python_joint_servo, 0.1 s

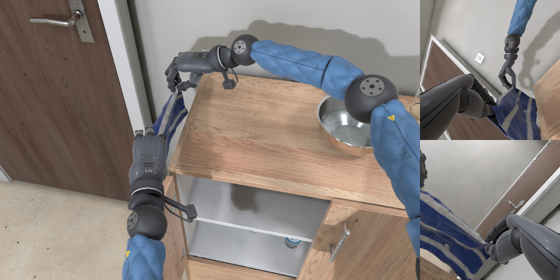R joints -54 130 56 50 152 -31 -47, 802 -472 894, 39 12 -92, 87 27 40, 0, tips 17 45 120, 24 57 124, 6 57 123, -13 54 121. L joints 88 -15 -67 48 11 -8 34, 732 -274 907, 61 -56 -55, -21 55 -80, 0, tips 12 -43 123, 24 -49 124, 6 -54 128, -13 -47 121. Torso joints 157. Camera 339 95 1513, 36 -55 -75, -85 -52 -2
right.servo_j([-0.951, 2.265, 0.971, 0.872, 2.653, -0.539, -0.824])
right.gripper.move(0.000)
right.move_thumb(0.017, 0.045, 0.120)
right.move_index(0.024, 0.057, 0.124)
right.move_middle(0.006, 0.057, 0.123)
right.move_ring(-0.013, 0.054, 0.121)
left.servo_j([1.537, -0.261, -1.163, 0.841, 0.185, -0.131, 0.596])
left.gripper.move(0.000)
left.move_thumb(0.012, -0.043, 0.123)
left.move_index(0.024, -0.049, 0.124)
left.move_middle(0.006, -0.054, 0.128)
left.move_ring(-0.013, -0.047, 0.121)
torso.move(0.157)

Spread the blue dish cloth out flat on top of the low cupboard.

right.servo_j([-0.962, 2.224, 0.974, 0.929, 2.645, -0.505, -0.839])
right.move_thumb(0.021, 0.068, 0.108)
right.move_index(0.023, 0.040, 0.117)
right.move_middle(0.006, 0.050, 0.120)
left.servo_j([1.485, -0.264, -1.156, 0.880, 0.067, -0.138, 0.509])
left.move_thumb(0.022, -0.077, 0.106)
left.move_index(0.022, -0.029, 0.114)
left.move_middle(0.006, -0.037, 0.119)
left.move_ring(-0.012, -0.047, 0.121)
